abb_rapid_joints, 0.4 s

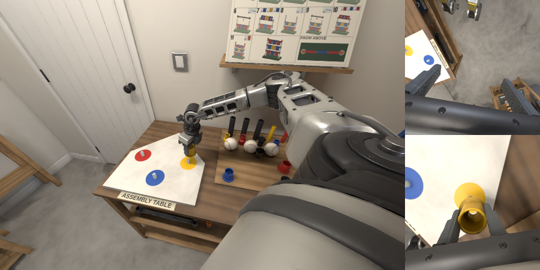R joints 86 60 -110 95 -98 59 25, 472 -320 120, 15 4 -99, 22 -97 0, 41. L joints 160 40 -112 100 -35 107 -122, 293 178 570, 0 0 -100, 0 100 0, 110. Torso joints 483. Base. Head -43 40. Camera 102 -58 586, 56 -52 -64, -68 -73 0
T_ROB_R: MoveAbsJ [86.3,59.6,-110.0,95.0,-98.1,59.1,25.4], vmax, fine, tool0;
T_ROB_R: g_MoveTo 41.0;
T_ROB_L: MoveAbsJ [159.5,40.4,-111.8,100.4,-35.2,107.3,-121.6], vmax, fine, tool0;
T_ROB_L: g_MoveTo 110.0;
Set_torso [483.1];
Set_base [0.0,0.0,0.0];
Set_head [-43.0,40.1];

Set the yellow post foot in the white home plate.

T_ROB_R: MoveAbsJ [81.8,54.9,-110.4,90.9,-101.2,55.2,32.5], vmax, fine, tool0;
T_ROB_R: g_MoveTo 31.1;
T_ROB_L: MoveAbsJ [159.5,40.5,-111.8,100.4,-35.2,107.3,-121.6], vmax, fine, tool0;
Set_head [-42.9,40.0];
